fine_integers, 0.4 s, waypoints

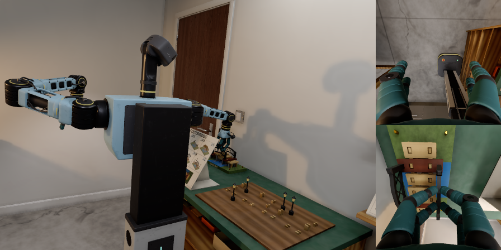R 363 -673 129, 13 1 -99, -7 100 0, 1, tips 19 -7 131, 19 10 130, -19 9 131, -19 -8 131. L 449 208 280, 0 0 -100, 0 -100 0, 112, tips 19 66 131, 19 -66 131, -19 -66 131, -19 66 131. Base. Camera -912 398 567, 84 -52 -18, -51 -85 9
36326,-67266,12943,-1081,30081,79,89,1884,-731,13109,1857,978,13032,-1857,880,13132,-1857,-828,13060,44944,20783,27977,-31405,-18,16,11170,1856,6607,13106,1857,-6607,13105,-1857,-6607,13105,-1857,6610,13103,0,0,0

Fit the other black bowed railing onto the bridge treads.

36312,-67260,12672,-1075,30079,79,0,1884,269,12709,1857,-573,12232,-1857,-720,12382,-1857,722,12260,44947,20784,27972,-31402,-18,13,11170,1856,6610,13104,1857,-6607,13105,-1857,-6607,13105,-1857,6613,13102,26,2,-1
